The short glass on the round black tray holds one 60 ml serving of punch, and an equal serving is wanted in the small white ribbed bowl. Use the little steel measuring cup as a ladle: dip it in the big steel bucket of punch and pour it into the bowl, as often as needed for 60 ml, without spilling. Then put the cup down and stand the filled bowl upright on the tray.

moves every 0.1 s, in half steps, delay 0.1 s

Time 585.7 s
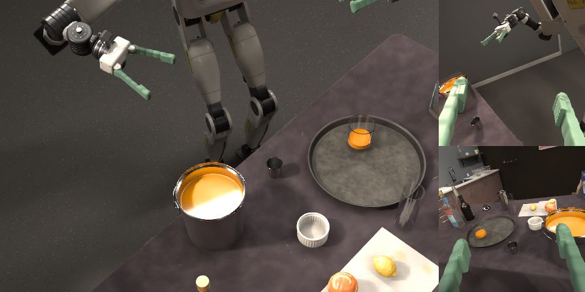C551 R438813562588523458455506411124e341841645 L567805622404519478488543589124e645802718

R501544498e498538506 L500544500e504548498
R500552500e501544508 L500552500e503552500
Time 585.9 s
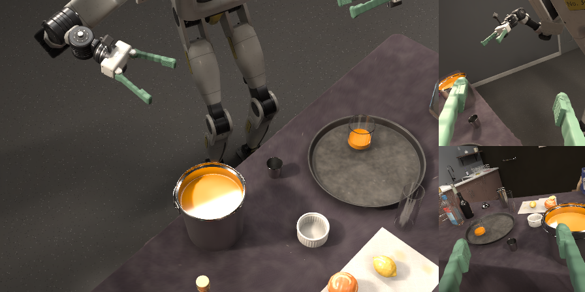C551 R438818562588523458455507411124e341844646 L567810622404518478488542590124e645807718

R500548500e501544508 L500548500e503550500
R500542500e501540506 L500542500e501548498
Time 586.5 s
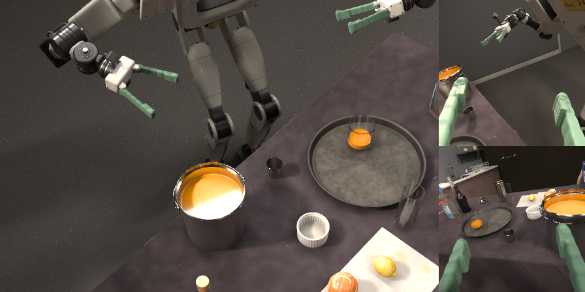C551 R438832562588523458455506411124e341857647 L567824622404518478488543590124e646822717

R500538500e500536503 L500538500e501540498
R500536500e500536503 L500534500e501538498
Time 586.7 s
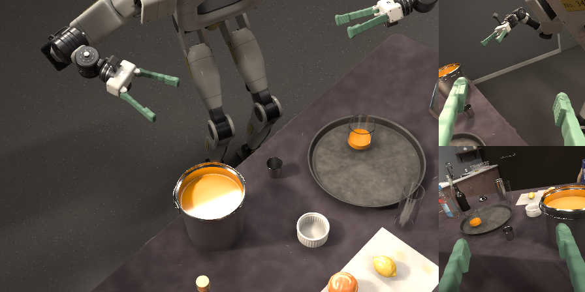C551 R438836562588523458455506411124e341861648 L567828622404518478488542590124e646826717

R500536500e500536503 L500536500e503538500
R500538500e500536503 L500540500e503542500
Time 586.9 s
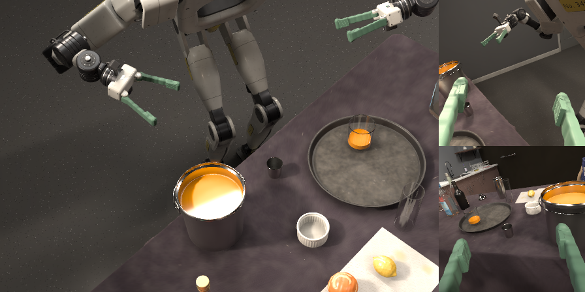C551 R438840562588523458455506411124e341864648 L567832622404518478488543590124e647831717

R500540500e501538506 L500542500e501544498
R500540500e501538506 L500540500e501542498
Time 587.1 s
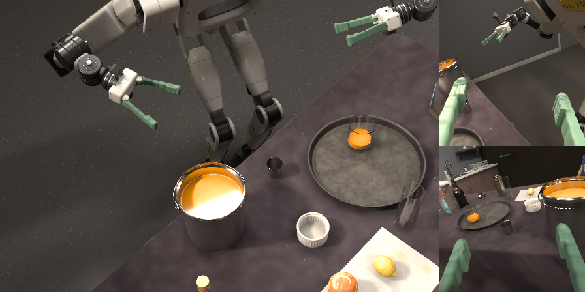C551 R438844562588523458455506411124e341868648 L567836622404518478488543590124e647835717

R500540500e501538506 L500540500e503540500
R500540500e502538504 L500538500e503542500
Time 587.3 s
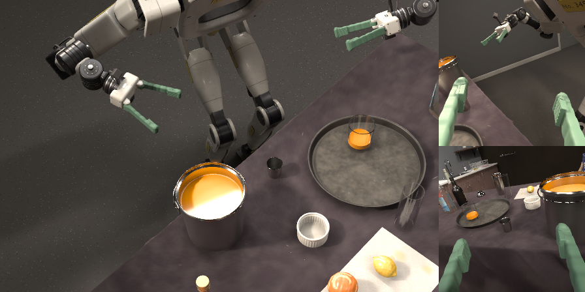C551 R438849562588523458455506411124e341872649 L567841622404518478488543590124e647839717

R500536500e500536503 L500534500e501542498
R500528500498500499500e498532499 L500528500498500499500e502540497
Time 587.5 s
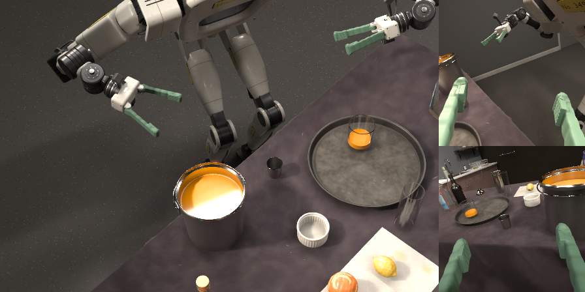C551 R438853562588523458455506411124e341876649 L567845622404518478488543590124e647844717

R500516500e498522499 L499518502e501528498
L499504502
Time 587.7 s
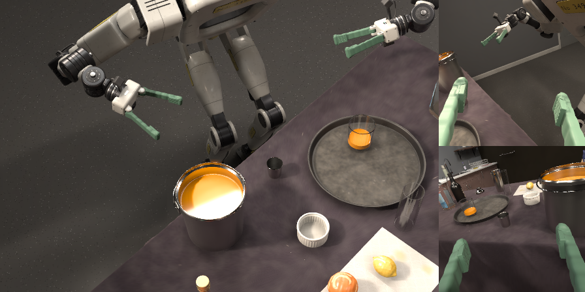C551 R438856562588522457455506411124e341880649 L567848622404519478488543589124e647848717

hold
hold
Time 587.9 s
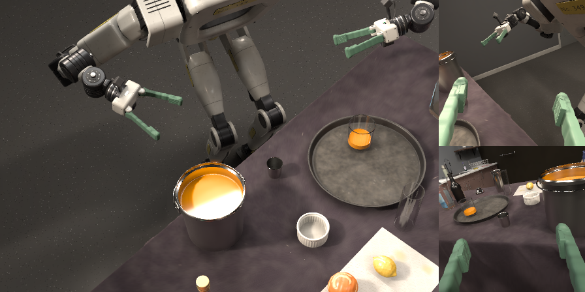C551 R438855562588522457455506411124e341881649 L567847622404519478488543589124e648850717

hold
R505500489501498498460
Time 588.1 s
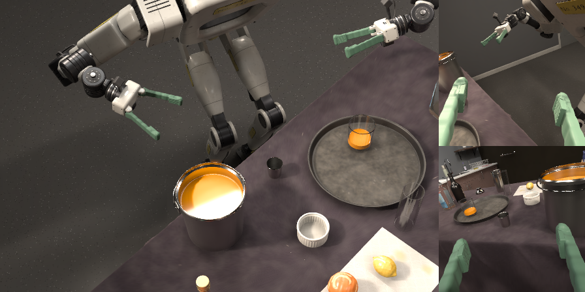C551 R438856562588522457455506411124e341881649 L567847622404519478488543589124e647850717

R512500479502496497460
R532500466502494497460
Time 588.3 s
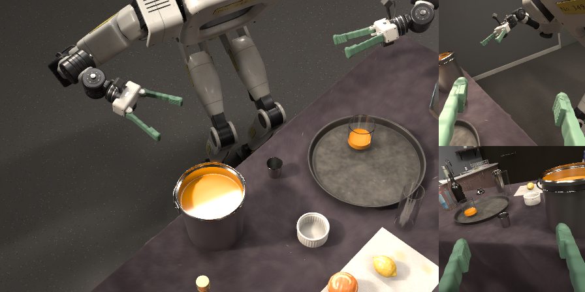C551 R439855561588522458456507410124e341881648 L567847622404519478488543589124e647850717

R552504456504492495460
R573508454505492496460
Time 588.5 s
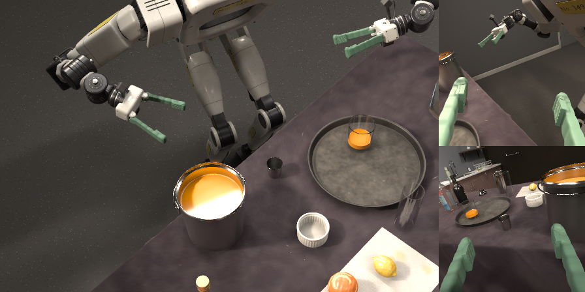C551 R443855557590521461459508409105e341879644 L567847622404519478488543589124e647850717

R585514460507494500500
R589518473506498505500
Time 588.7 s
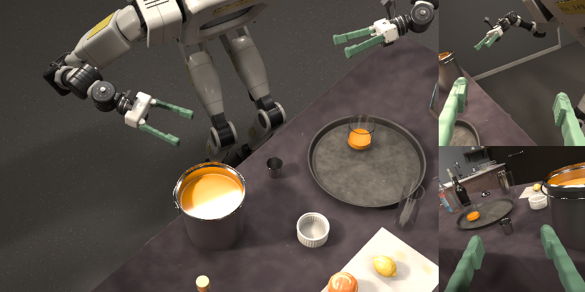C551 R451857552591521465462511408076e340877635 L567847622404519478488543589124e647850717

R587520482507500507500
R571520490506502509500
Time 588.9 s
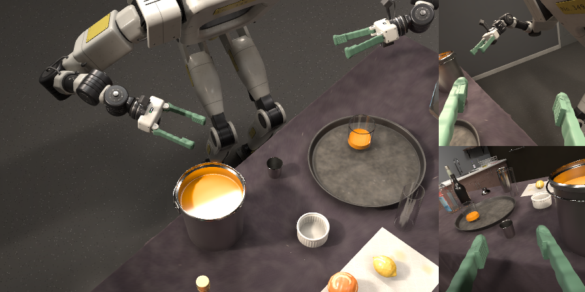C551 R461859549591524466463512408072e340872625 L567847622404519478488543589124e647850717

R552516493504504508500
R541514495504504508500
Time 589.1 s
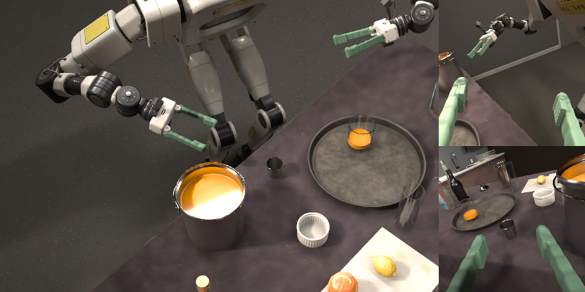C551 R468861548590528466461513409072e340866617 L567847622404519478488543589124e647850717

R540512496504504508500
R540512496503504510500e506444447
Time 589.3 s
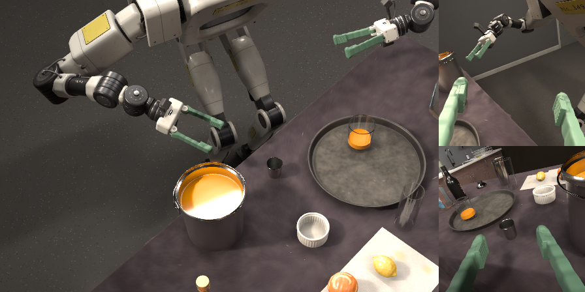C551 R472862548589531465460513409072e341862612 L567847622404519478488543589124e647850717

R536512499503504510500e508448451
R528510498504504508500e512468459
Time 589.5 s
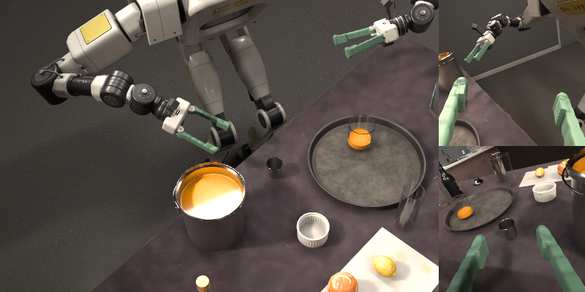C551 R476863547587535464458513410072e342856606 L567847622404519478488543589124e647850717

R524508498503504507500e524498463
R524510498503504507500e533518462
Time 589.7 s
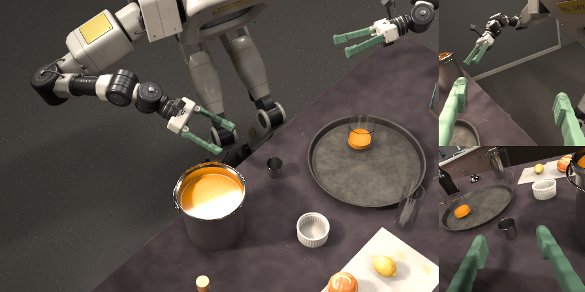C551 R479864547585537463456513411072e343852601 L567847622404519478488543589124e647850717

R526512499504502508500
R526510499504504508500
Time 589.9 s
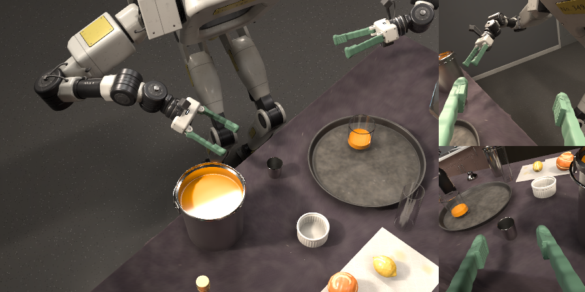C551 R482866547584540463455513412072e346854597 L567848622404519478488543589124e647850717

R524508498503504510500
R528512498505504511500
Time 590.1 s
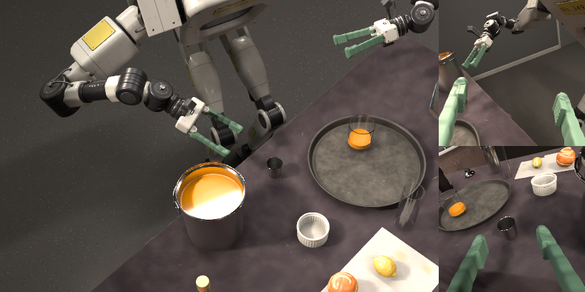C551 R484867547582543462453513413072e351857593 L567847622404519478488543589124e648850717

R536518499507508515500
R541520498507510517500
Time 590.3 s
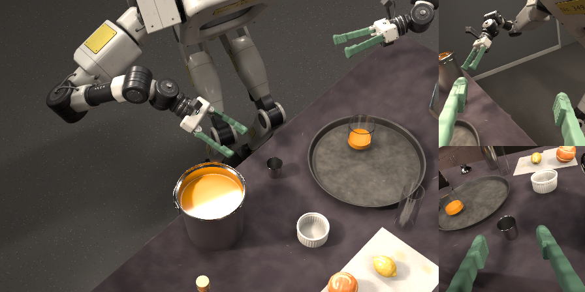C551 R488868547580547462451512414072e356859588 L567847622404519478488543589124e648850717

R541518498506510519500
R540520496506510519500
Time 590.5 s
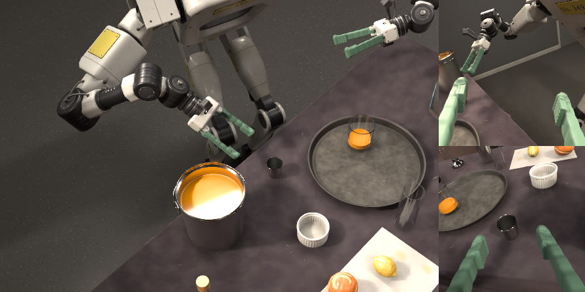C551 R492870546575553460447511416072e366860580 L567847622404519478488543589124e648850717

R538520498506512519500
R537520497506512522500e593446436
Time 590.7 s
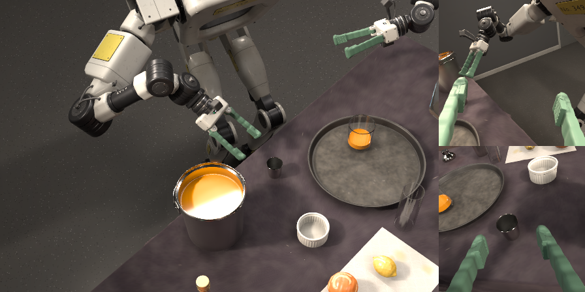C551 R496872546570558459444509418072e376859573 L567847622404519478488543589124e648850717

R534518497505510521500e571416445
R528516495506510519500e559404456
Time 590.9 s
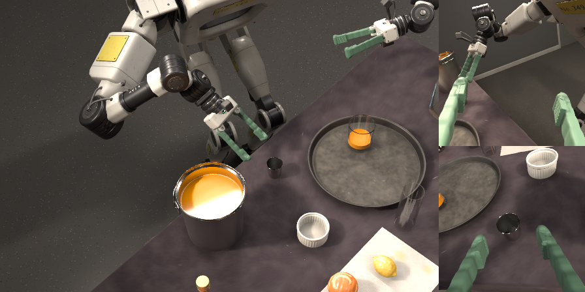C551 R500874546564564457440507421072e386855566 L567847622404519478488543589124e647850717

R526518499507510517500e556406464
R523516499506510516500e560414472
